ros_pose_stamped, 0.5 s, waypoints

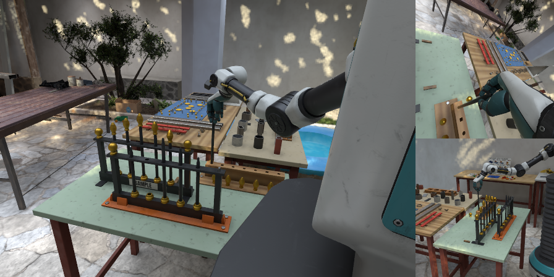R 579 -575 275, 0 0 -100, 91 -42 0, 2, tips 15 37 123, 22 57 125, 4 52 125, -12 49 121, -27 50 109. Base. Camera 57 250 585, 51 -77 -38, -82 -57 4
pose: {position: {x: 0.5787, y: -0.5755, z: 0.2750}, orientation: {x: 0.843, y: 0.537, z: -0.001, w: 0.002}}
gripper: {position: 0.0022}
thumb: {thumb_x: 0.0153, thumb_y: 0.0369, thumb_z: 0.1235}
index: {index_x: 0.0217, index_y: 0.0565, index_z: 0.1252}
middle: {middle_x: 0.0039, middle_y: 0.0517, middle_z: 0.1247}
ring: {ring_x: -0.0125, ring_y: 0.0486, ring_z: 0.1214}
little: {little_x: -0.0271, little_y: 0.0504, little_z: 0.1090}
base: {forward: 0.0000, left: 0.0000, turn_left: 0.000}

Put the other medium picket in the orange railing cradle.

pose: {position: {x: 0.5851, y: -0.5378, z: 0.3702}, orientation: {x: 0.833, y: 0.553, z: 0.002, w: 0.007}}
gripper: {position: 0.0002}
thumb: {thumb_x: 0.0162, thumb_y: 0.0473, thumb_z: 0.1197}
index: {index_x: 0.0208, index_y: 0.0485, index_z: 0.1223}
middle: {middle_x: 0.0044, middle_y: 0.0492, middle_z: 0.1233}
ring: {ring_x: -0.0125, ring_y: 0.0493, ring_z: 0.1211}
little: {little_x: -0.0270, little_y: 0.0503, little_z: 0.1090}
base: {forward: 0.0002, left: 0.0000, turn_left: 0.000}
